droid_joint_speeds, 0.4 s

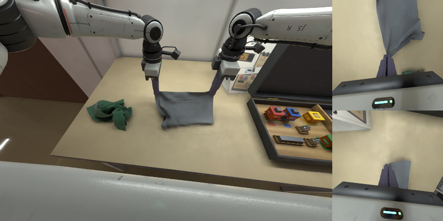R joints 108 29 -114 82 -72 78 -42, 533 -171 900, 0 0 -100, -100 1 0, 2. L joints 107 17 -116 77 111 -74 -36, 528 93 880, 0 0 -100, -100 -2 0, 2. Torso joints 310. Base. Head 6 54. Camera 142 7 1269, 58 6 -81, 10 -100 0

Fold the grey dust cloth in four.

[0.23, 0.08, 0.10, 0.15, 0.11, 0.22, 0.07, 1.00, 0.23, 0.07, 0.13, 0.13, 0.11, -0.22, 0.06, 0.98, -0.002, 0.000, 0.000, 0.000, 0.00, 0.00]
